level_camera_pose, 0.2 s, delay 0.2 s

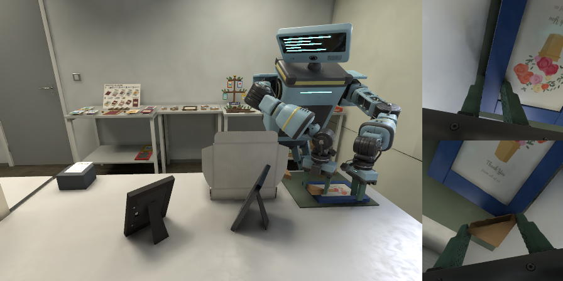R 418 473 796, 1 100 2, 75 1 -66, 67. L 581 501 782, 0 100 -4, -4 4 100, 26. Base. Camera 536, 0 32 95, 100 0 0
R604618449501600502575501434067 L645625446500600496496504600026 B500500500

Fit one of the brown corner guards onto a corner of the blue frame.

R603625436501600501573500432063 L645625446501600496496504600015
